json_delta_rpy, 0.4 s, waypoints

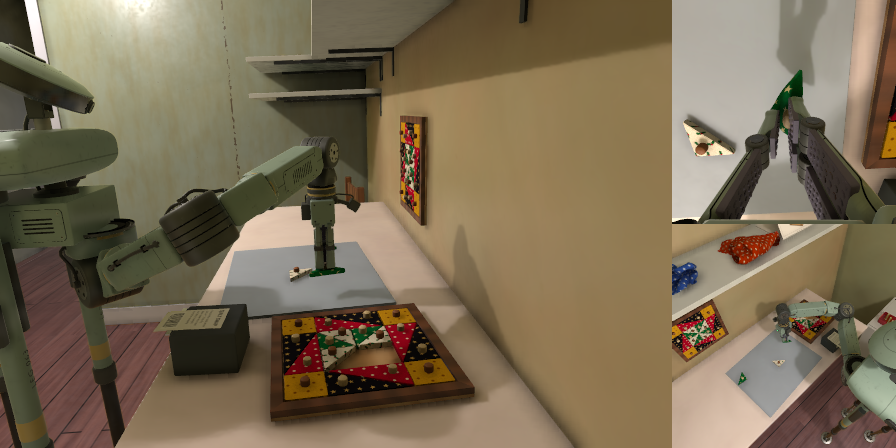R 677 85 90, 0 0 -100, 0 -100 0, 8. Base. Camera 668 -890 426, 4 97 -25, 100 -5 -4

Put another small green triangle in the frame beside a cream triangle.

{"arm": {"position": {"x": 47.3, "y": -146.4, "z": 0.1}, "rotation": {"roll": 0.0, "pitch": -0.2, "yaw": -22.5}}, "base": {"forward": -0.2, "left": 0.1, "turn_left": 0.0}}
